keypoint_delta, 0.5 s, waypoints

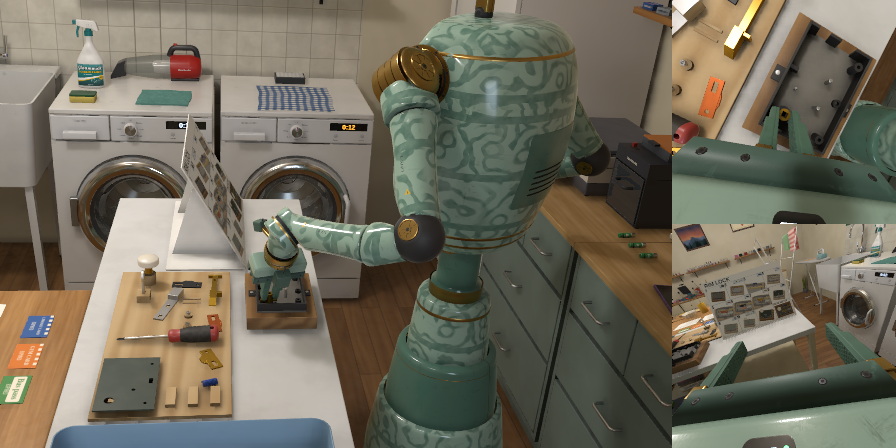R 247 714 2023, -98 14 10, 10 1 99, 110. L -89 842 1473, -17 91 39, 92 0 38, 15. Base. Camera 910, 3 41 91, 100 -6 0

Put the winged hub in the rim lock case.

R500500500 L499501498495500498505501502 B500500500
